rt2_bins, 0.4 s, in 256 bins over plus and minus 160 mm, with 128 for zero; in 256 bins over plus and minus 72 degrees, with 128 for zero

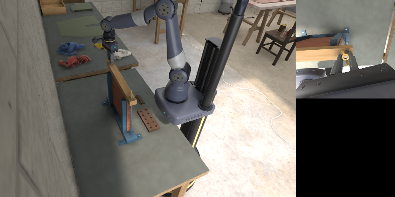R 387 -287 1125, 0 0 -100, 24 -97 0, 19. Base. Camera 670 780 1789, -35 -66 -67, -91 42 7

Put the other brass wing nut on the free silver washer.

0 128 128 128 128 128 91 255 128 128 128
